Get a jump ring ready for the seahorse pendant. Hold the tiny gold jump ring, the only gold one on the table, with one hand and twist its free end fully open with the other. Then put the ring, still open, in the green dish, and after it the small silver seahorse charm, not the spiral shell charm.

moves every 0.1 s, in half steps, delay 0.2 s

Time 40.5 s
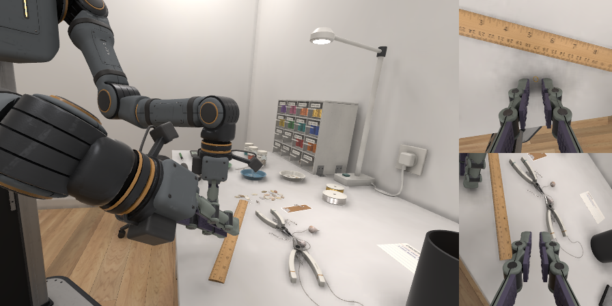C513 R498546323562557554579451462010e389492321 L491565366498600500507500400016e423508408

L498508499500500500492
L498508499499500502492
L498508499499500502492
hold
hold
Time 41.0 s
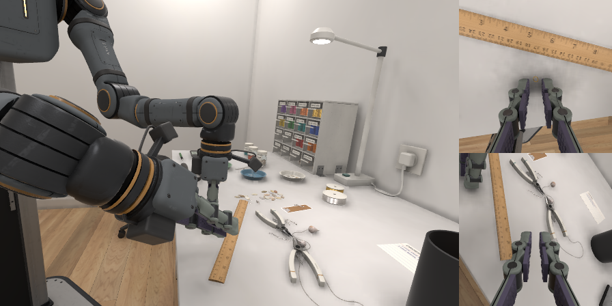C513 R498546324562557554579451462010e390491321 L491565366499600500507500400016e423508408

hold
hold
L498508501500500500493
L498506501500500500494
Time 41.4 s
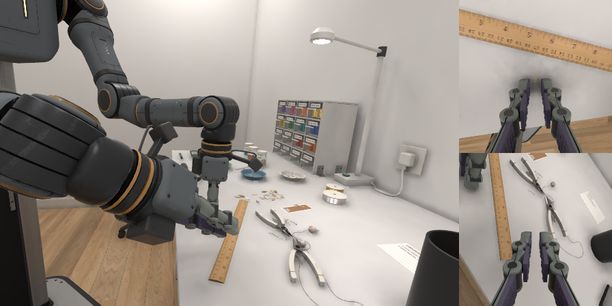C513 R498546323562557554579451462010e390491321 L491566365498600500507500400011e423507408

hold
hold
hold
hold
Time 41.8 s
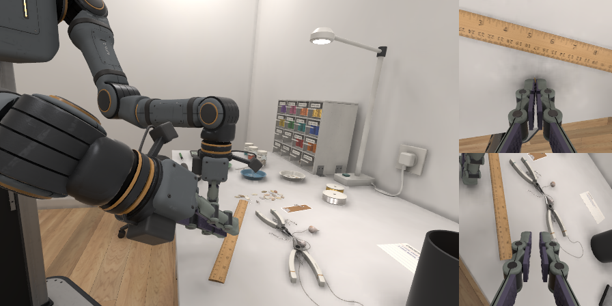C513 R498546323562557554579451462010e389491321 L491566366499600500507500400000e423508408

hold
R492490498507496496500
R487482494512492493500
R484478489517490492500
